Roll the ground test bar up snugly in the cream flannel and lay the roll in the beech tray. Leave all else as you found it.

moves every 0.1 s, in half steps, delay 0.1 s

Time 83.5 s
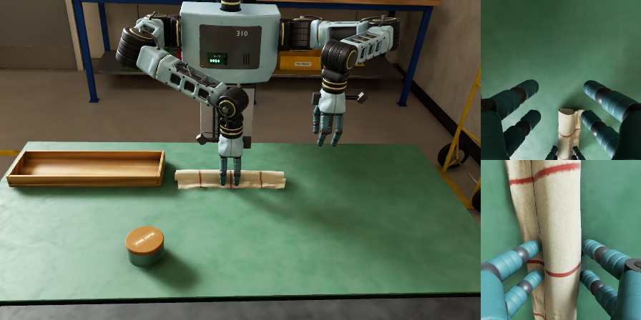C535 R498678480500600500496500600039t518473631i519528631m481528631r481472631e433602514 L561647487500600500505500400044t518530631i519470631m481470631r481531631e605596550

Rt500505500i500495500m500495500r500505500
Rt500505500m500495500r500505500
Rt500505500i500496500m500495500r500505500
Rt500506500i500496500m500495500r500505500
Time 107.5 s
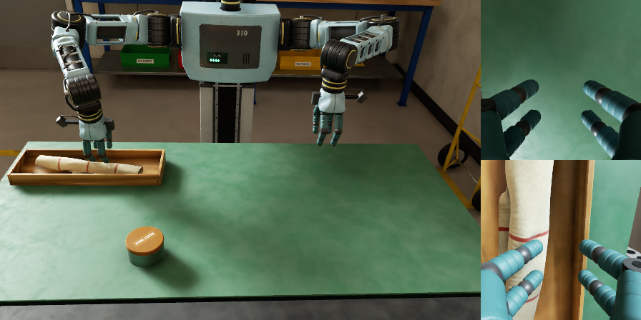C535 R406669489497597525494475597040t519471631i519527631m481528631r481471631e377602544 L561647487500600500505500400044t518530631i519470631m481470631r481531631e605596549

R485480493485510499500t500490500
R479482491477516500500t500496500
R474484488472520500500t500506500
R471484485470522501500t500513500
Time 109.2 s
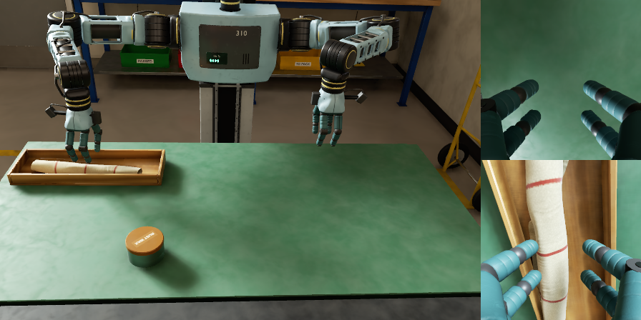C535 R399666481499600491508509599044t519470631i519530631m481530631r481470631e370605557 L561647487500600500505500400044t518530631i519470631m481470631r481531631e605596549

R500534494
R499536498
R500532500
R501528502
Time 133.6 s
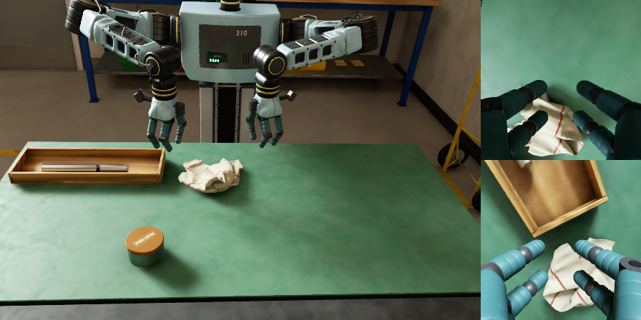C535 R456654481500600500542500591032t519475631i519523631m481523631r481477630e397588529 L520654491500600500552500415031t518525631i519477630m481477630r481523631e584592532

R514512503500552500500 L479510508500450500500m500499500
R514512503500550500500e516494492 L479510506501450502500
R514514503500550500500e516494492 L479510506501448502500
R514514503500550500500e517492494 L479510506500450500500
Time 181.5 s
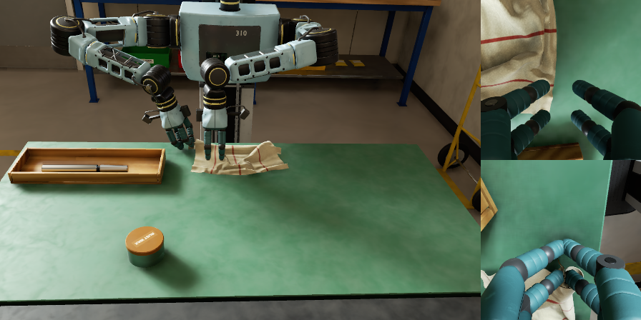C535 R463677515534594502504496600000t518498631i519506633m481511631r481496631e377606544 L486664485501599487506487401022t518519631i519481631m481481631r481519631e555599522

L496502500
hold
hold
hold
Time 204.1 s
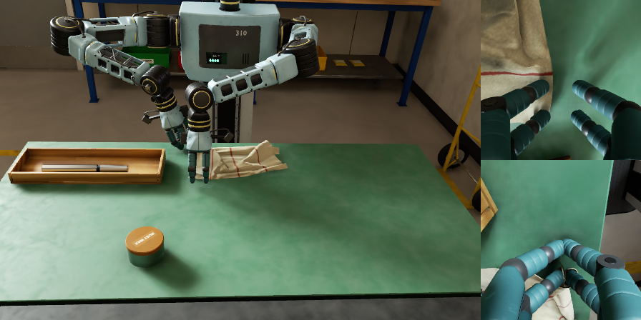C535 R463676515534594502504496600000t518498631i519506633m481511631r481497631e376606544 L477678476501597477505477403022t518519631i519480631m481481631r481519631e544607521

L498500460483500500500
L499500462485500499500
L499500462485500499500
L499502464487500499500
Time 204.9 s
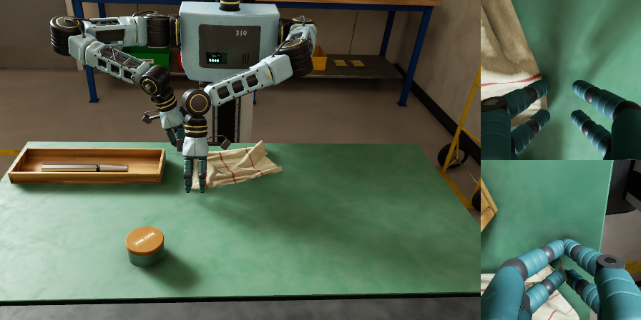C535 R463676515534594502504496600000t518498631i519506633m481511631r481497631e376606544 L476677464502593463505463407021t518519631i519481631m481480632r481519631e539608522

L501502480491498499500
L503504484
L502504489
Lm500505499
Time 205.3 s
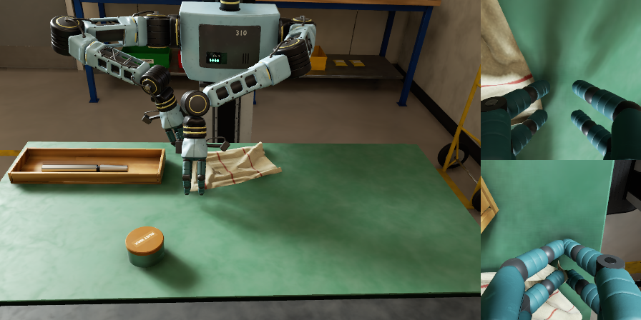C535 R463676515534594502505497600000t518498631i519506633m481511631r481497631e376606544 L475676461502591459505459409021t518519631i519481631m481477632r481519631e538608522

Lm500507499
Lm500503499
Li500499500m500501500
Lm500499500
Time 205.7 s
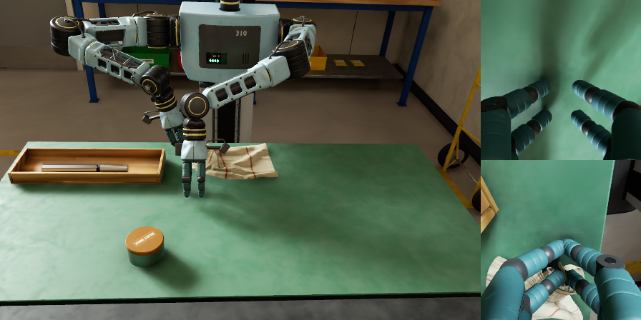C535 R463676515534594502504496600000t518498631i519506633m481511631r481497631e376606544 L475677460503591458505458409021t518519631i519482631m481483631r481519631e537608522

hold
Li500498501
hold
hold
hold
hold
Li500498501
hold
Li500497501
Lm500499500
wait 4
Li500496500
hold
hold
hold
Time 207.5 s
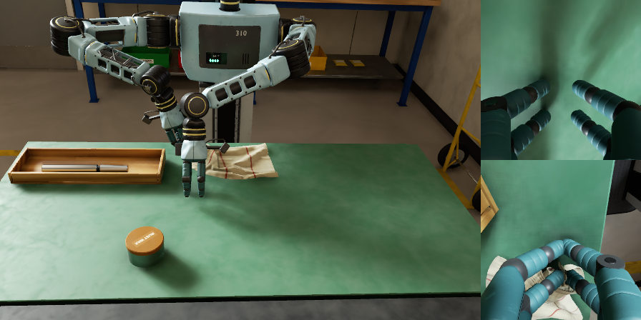C535 R463676515534594502504497600000t518498631i519506633m481511631r481497631e376606544 L476677460503591458505458409022t518519631i519481631m481481631r481519631e537608522

Li500497501m500500501
hold
L503496501
L503480501
L503458503m500499500
L512440510503500501500i500501500
L527432522507500502500i500502500e536454499
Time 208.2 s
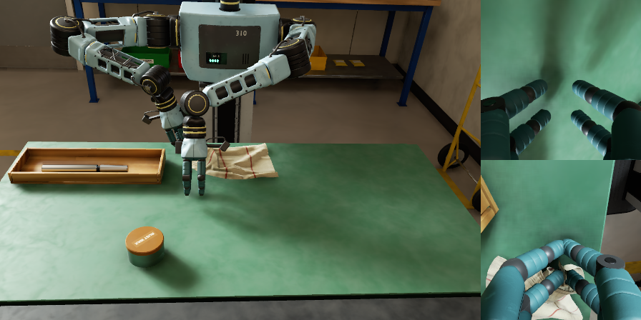C535 R463676515534594502504496600000t518498631i519506633m481511631r481497631e376606544 L476675460503591458505458409024t518519631i519479631m481481631r481519631e538607522

L554436542518500502500
L578442558526500501500
L593448570530500501500
L601450575533500503500
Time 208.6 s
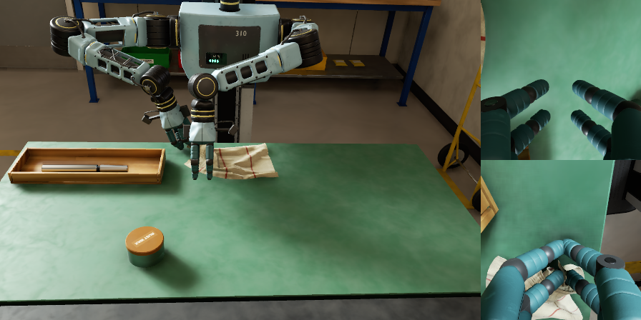C535 R463676515534594502504496600000t518498631i519506633m481511631r481497631e376606544 L482664465502593464506464407023t518519631i519480631m481481631r481519631e547599522

L602452579535500502500
L602452579537500501500
L599454576534500500500
L593458570532502501500
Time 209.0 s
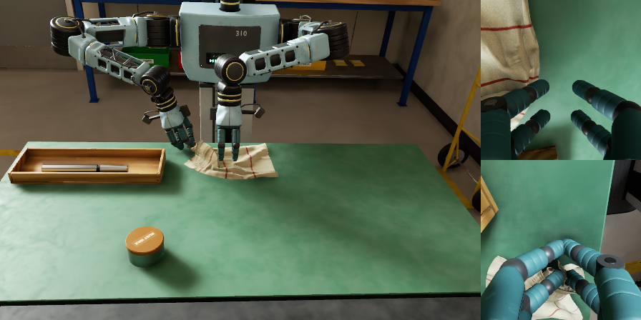C535 R463676515534594502504496600000t518498631i519506633m481511631r481497631e376606544 L498657477500598482506482402022t518519631i519480631m481481631r481519631e565594524

L575466557528502500500
L557474543522500500500
L533484526
hold
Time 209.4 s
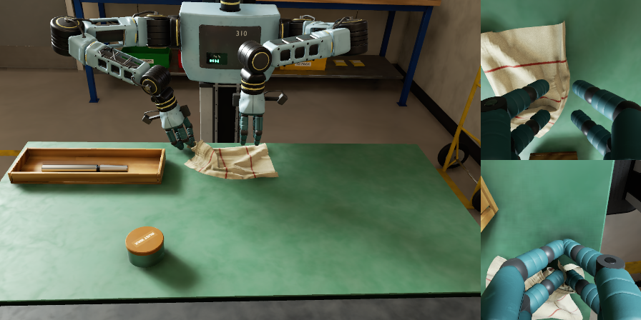C535 R463676515534594502504497600000t518498631i519506633m481511631r481497631e376606544 L511651488500600497505497400022t518519631i519480631m481481631r481519631e577593529

L507498506504500499500
hold
L501500502
hold
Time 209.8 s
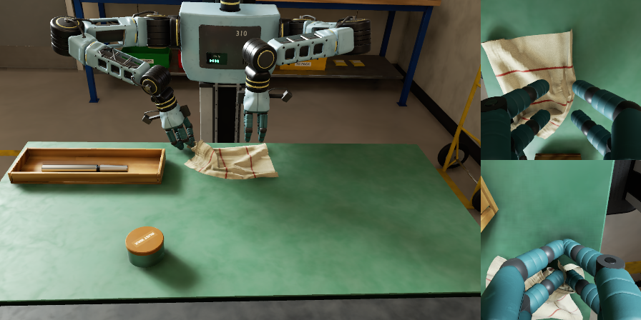C535 R463676515534594502504496600000t518498631i519506633m481511631r481497631e376606544 L513650489500600500506500400022t518519631i519480631m481481631r481519631e579593529

hold
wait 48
L485506501500508500500t500503500i500498500m500497500r500503500
L468512499500518500500
L440524499500530500500i500498500m500498500
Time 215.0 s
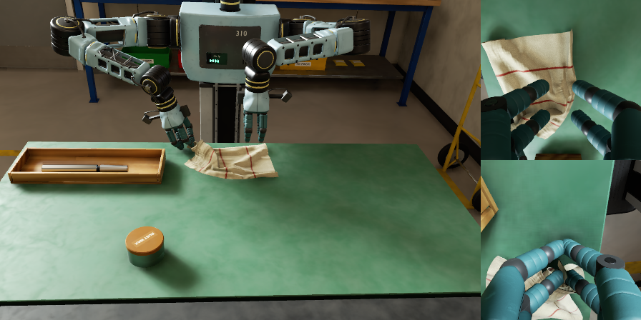C535 R463676515534594502504496600000t518498631i519506633m481511631r481497631e376606544 L513650489500600500505500400023t518520631i519480631m481480631r481519631e578593529

L420532498500540500500
L408538499498546501500
L402540501498550501500
L401542505498550501500
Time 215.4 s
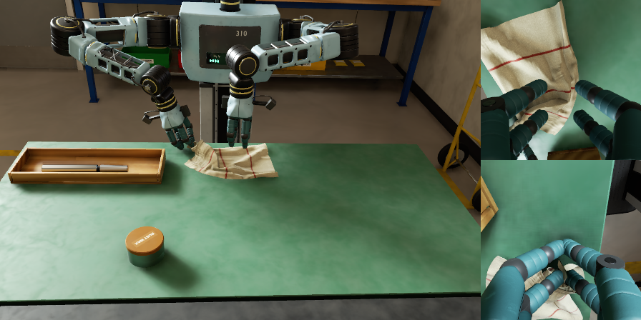C535 R463676515534594502504496600000t518498631i519506633m481511631r481497631e376606544 L502655488501600500485501401027t518522631i519478631m481478631r481522631e568596525

L404546511498550501500
L408550518499550503500
L415550524499548503500
L432542524499540503500
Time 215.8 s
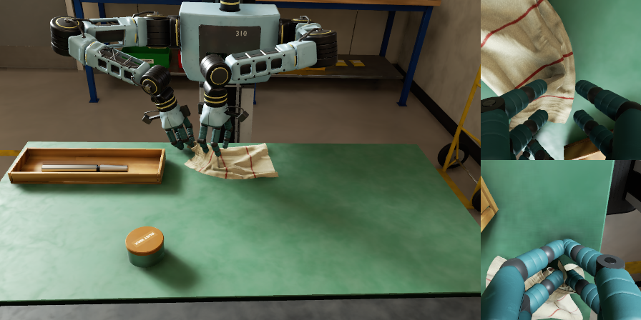C535 R463676515534594502504496600000t518498631i519506633m481511631r481497631e376606544 L486662489501600500458500409027t518522631i519478631m481478631r481522631e554600522

L448532520498530501500
L471518513498518501500
hold
hold
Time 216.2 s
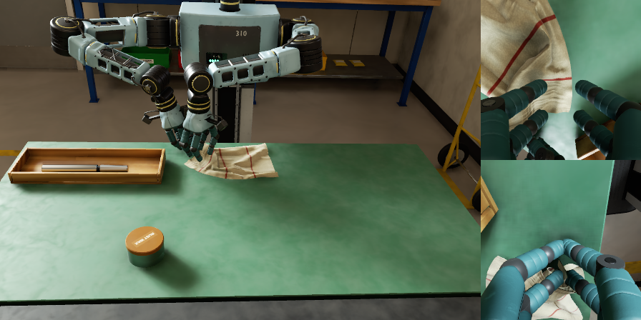C535 R463676515534594502504496600000t518498631i519506633m481511631r481497631e376606544 L476668492500600500441500419027t518522631i519478631m481478631r481522631e546604521

hold
hold
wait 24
L498510511t500499499i500502499m500502499r500498499
L494522519t500494498i500510497m500510497r500490497
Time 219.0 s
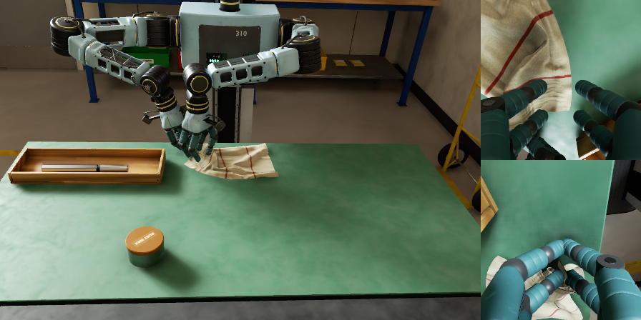C535 R463676515534594502504496600000t518498631i519506633m481511631r481497631e376606544 L475668492500600500440500420027t518522631i519478631m481478631r481522631e546604521

L492534524t500497500i500502500m500503500r500497500
L493538520t500493499i500511497m500511497r500490497
L497536514t500502501i500499501m500498501r500502501
L501534508t500502501i500497501m500497501r500503501
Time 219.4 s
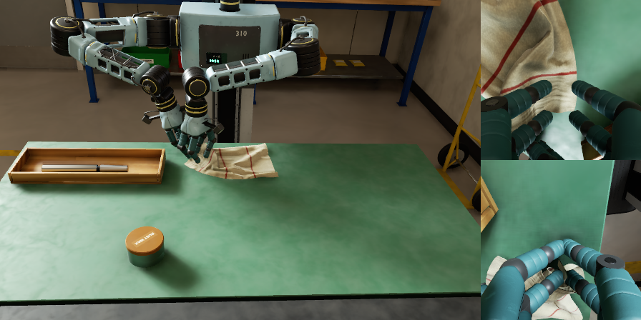C535 R463676515534594502504496600000t518498631i519506633m481511631r481497631e376606544 L474673495500600500440500420017t518518630i519484630m481484630r481516630e545606521

L501528504t500503501
L501522502
hold
L501506502
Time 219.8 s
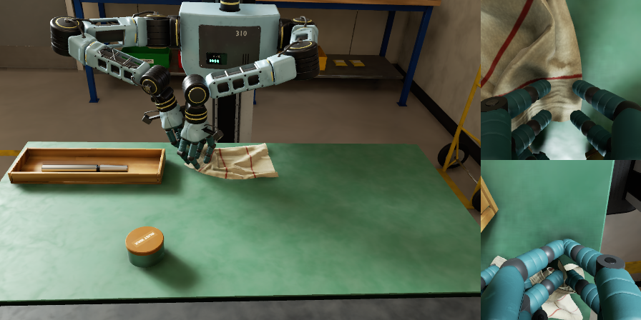C535 R463676515534594502504496600000t518498631i519506633m481511631r481497631e376606544 L473678496500600500440500420021t518519631i519482631m481482631r481519631e544608521

hold
hold
Lm500499500
hold
hold
Li500499500
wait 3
Lt500495500i500504500m500504500r500496500
L503502503
L504502505i500504500
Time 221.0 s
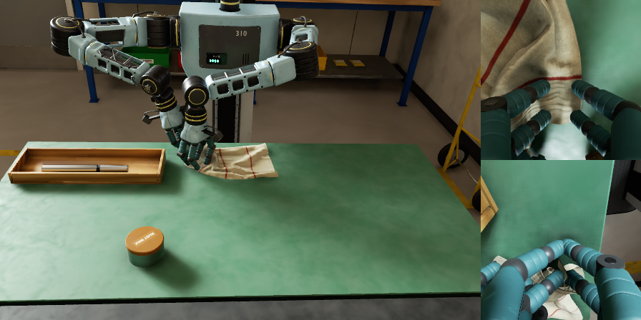C535 R463676515534594502504496600000t518498631i519506633m481511631r481497631e376606544 L473679496500600499440500420018t518517631i519482631m481483631r481517631e544609521

L507502506t500495500i500504500m500504500r500496500
L507502508i500504500m500504500r500496500
L507502508t500495500i500504500m500504500
L507502508t500495500i500504500m500504500r500496500
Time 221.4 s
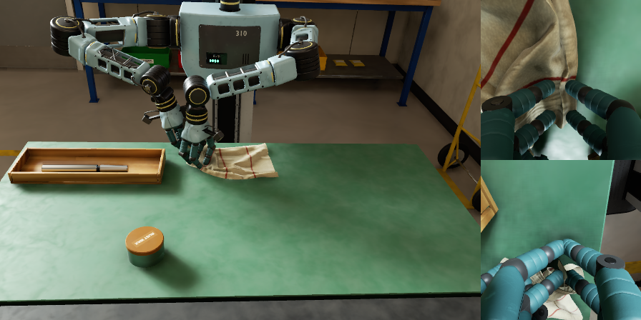C535 R463676515534594502504497600000t518498631i519506633m481511631r481497631e376606544 L474679497500600499440499420008t518511631i519487631m481487631r481513631e545608521

L507502508i500504500m500504500r500496500
L507502508t500496500i500504500m500504500
Lt500496500i500504500m500504500r500496500
L507502506t500496500i500504500m500504500
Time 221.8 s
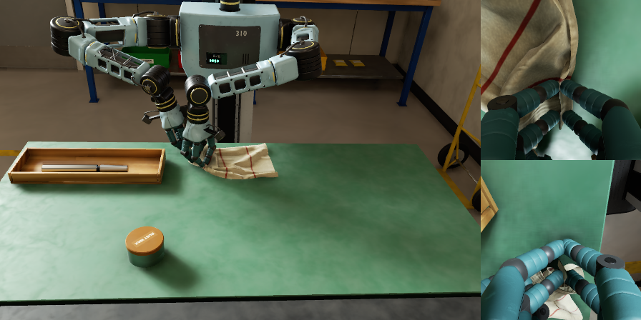C535 R463676515534594502504497600000t518498631i519506633m481511631r481497631e376606544 L475679498500600499440499420000t518507631i519491631m481492631r481509631e546608521

Lt501500500i500505500m500504501r500496501
L504504505t500500499i500501499m500499500r500495500
Lm500499500r500494500
Lt500492497i500511495m500511495r500490495
L503504503502500499500t500480490i500528484m500529483r500474483
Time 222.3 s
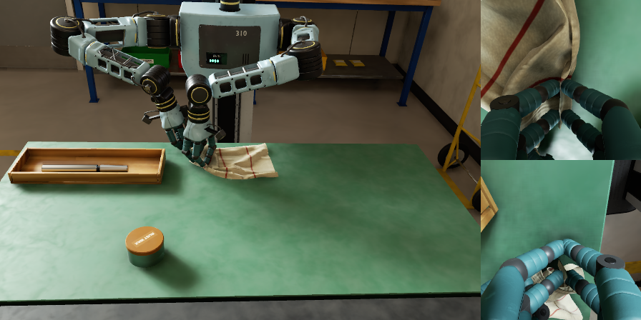C535 R463676515534594502504497600000t518498631i519506633m481511631r481497631e376606544 L475679498500600499440499420000t519507631i519491631m481491632r481507632e547608521

Lt500471481i500541468m500542467r500461467
Lt500469477i500544462m500544461r500458462
hold
Li500543463m500543462
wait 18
L503496501
L503488501
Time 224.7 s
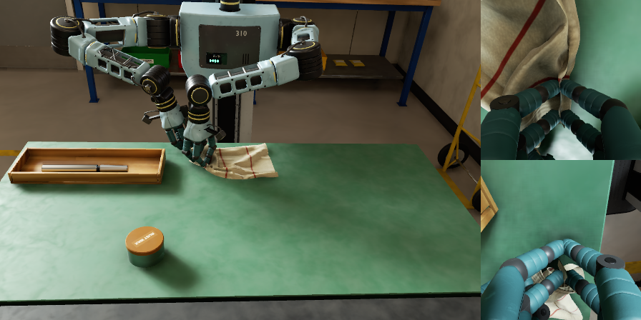C535 R463676515534594502504497600000t518498631i519506633m481511631r481497631e376606544 L475679498500600500440500420000t519506631i519492631m481493631r481507631e547608521

L503484497498496501500
L503484490494490502500
L503488480491482504500
L502494471488474502500
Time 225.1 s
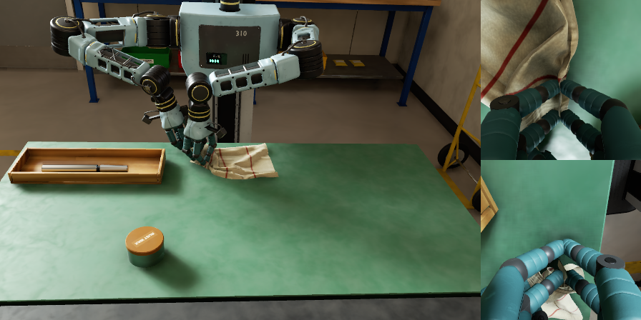C535 R463676515534594502504496600000t518498631i519506633m481511631r481497631e376606544 L475677497499600499443499418000t519506631i519492631m481493631r481507631e547607521

L504498464486468503500
L503500463484466504500
L504498460483464506500
L503498458483464506500
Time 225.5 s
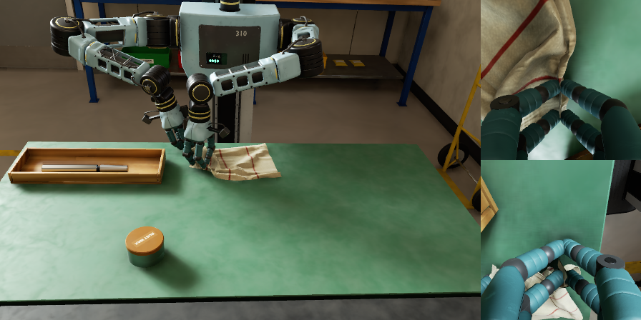C535 R463676515534594502504496600000t518498631i519506633m481511631r481497631e376606544 L475676491499600491458491410000t519506631i519493631m481493631r481507631e547606521

L503498458483464506500
L503500458482464504500
L504500460482464504500
L502498461482464504500
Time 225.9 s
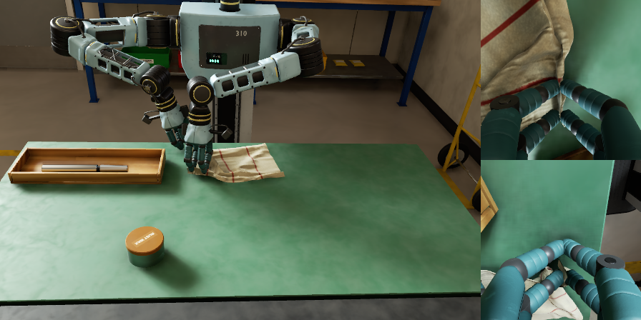C535 R463676515534594502504496600000t518498631i519506633m481511631r481497631e376606544 L476676484498598481478481404000t519506631i519492631m481493631r481507631e547606521

L502498461485464506500
L503498463485466506500
L503500467487472505500
L502500476488478502500r500459463
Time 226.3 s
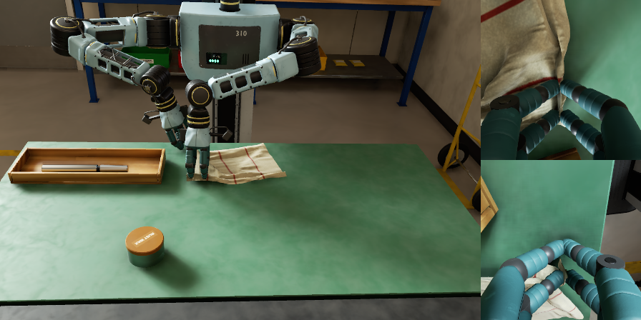C535 R463676515534594502504496600000t518498631i519506633m481511631r481497631e376606544 L476676477500596473498473404000t519506631i519492631m481493631r481506631e545605521

hold
L502498493
L503498497498498501500
hold
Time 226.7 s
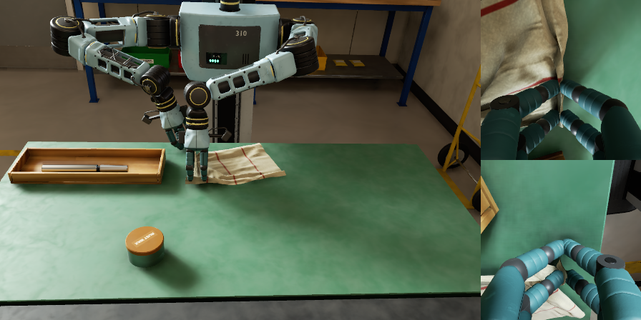C535 R463676515534594502504497600000t518498631i519507633m481511631r481497631e376606544 L476676474502595469505469405000t519506631i519492631m481493631r481506631e543605521

hold
hold
hold
hold
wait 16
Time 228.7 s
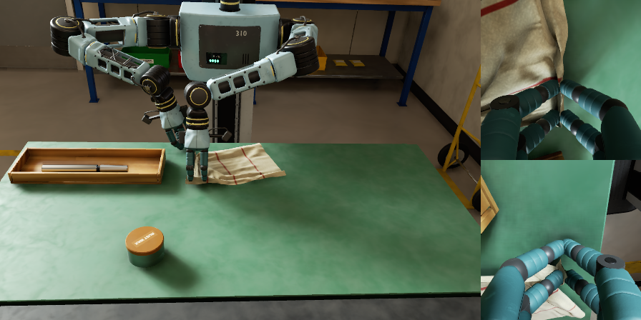C535 R463676515534594502505496600000t518498631i519507633m481510631r481497631e376606544 L476676474502595469505469405000t519506631i519492631m481493631r481506631e543605521

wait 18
R501500502500500500500
hold
hold
hold
